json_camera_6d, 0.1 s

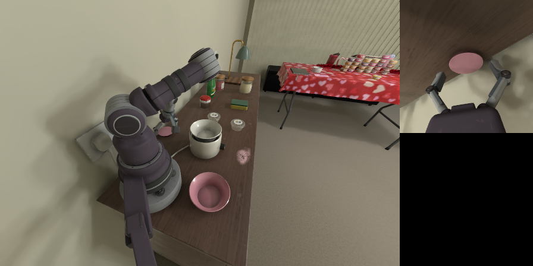R -149 -18 595, -27 52 81, -73 43 -52, 84. Camera 396, 0 -77 -64
{"arm": {"position": [-0.149, -0.018, 0.595], "rotation": [0.622, 0.737, -0.265, -0.735, 0.433, -0.522], "gripper": 0.084}}

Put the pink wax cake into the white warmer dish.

{"arm": {"position": [-0.151, -0.009, 0.606], "rotation": [0.623, 0.736, -0.265, -0.735, 0.434, -0.521], "gripper": 0.084}}
